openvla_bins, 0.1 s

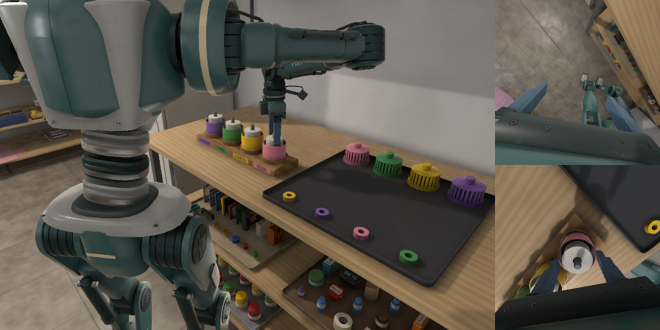R 86 -92 1047, 3 90 44, 12 44 -89, 67. L -504 -212 986, 2 89 45, 99 6 -16, 110. Base. Camera 502, -2 -89 -45

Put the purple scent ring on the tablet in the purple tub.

130 120 117 128 128 128 168 128 128 128 128 128 128 255 128 128 128
